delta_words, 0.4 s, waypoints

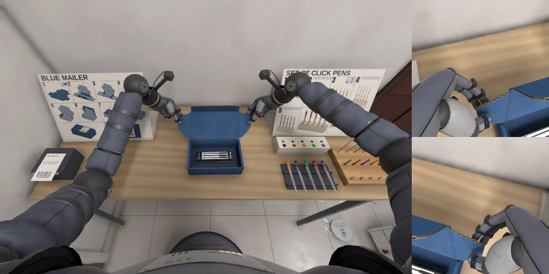R 178 527 464, -49 79 -38, 2 44 90, 19, tips 15 30 124, 24 63 125, 7 64 125, -10 40 66, -21 39 60. L -106 527 460, 51 78 -37, 3 -44 -90, 11, tips 16 -35 123, 23 -61 125, 6 -61 125, -10 -40 64, -21 -39 58. Base. Head 0 54. Camera 671, 0 81 58, 100 0 0

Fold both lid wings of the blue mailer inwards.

R near 1 tipaway 0 close 14t500507500i500492500m500492500r501500500l500500500 L right 0 open 1t500506502i500507501m500506501r500500502l500500502 B500500500
